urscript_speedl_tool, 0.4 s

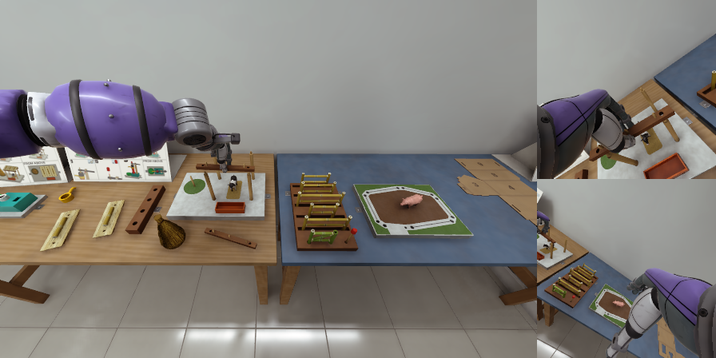R 401 80 119, 0 100 0, 0 0 100, 96, tips 15 -12 123, 21 106 124, 4 106 125, -13 107 122. L -134 361 425, 0 100 0, 0 0 -100, 11, tips 15 -32 124, 24 -58 126, 6 -58 125, -11 -43 56. Base. Head 0 45. Camera 551, 0 70 71, 100 0 0

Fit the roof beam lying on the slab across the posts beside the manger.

speedl(in_tool([0.000, 0.000, 0.000, 0.00, 0.00, 0.00]), a=5) # right
rq_move(0) # right
set_thumb([0.000, 0.000, 0.000]) # right
set_index([0.000, 0.000, 0.000]) # right
set_middle([0.000, 0.000, 0.000]) # right
set_ring([0.000, 0.000, 0.000]) # right
speedl(in_tool([0.000, -0.001, 0.024, 0.04, 0.12, -0.02]), a=5) # left
rq_move(255) # left
set_thumb([0.000, 0.000, 0.000]) # left
set_index([0.000, 0.000, 0.000]) # left
set_middle([0.000, 0.000, 0.000]) # left
set_ring([0.000, 0.000, 0.000]) # left
set_base([0.000, 0.000, 0.000])
set_head([0.00, 0.00])
